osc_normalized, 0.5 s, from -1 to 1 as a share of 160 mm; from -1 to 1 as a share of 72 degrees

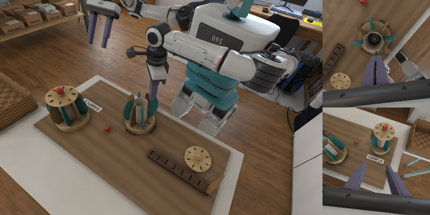R 482 -375 282, 52 25 -81, 44 -90 0, 56. L 438 -56 179, 0 0 -100, -52 -85 0, 3. Base. Camera 792 270 656, -53 -41 -75, -70 70 11

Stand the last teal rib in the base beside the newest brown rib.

[0.000, 0.000, 0.000, 0.000, 0.000, 0.000, 0.13, -0.001, -0.006, -0.101, 0.000, 0.000, 0.000, 1.00, 0.000, 0.000, 0.000]
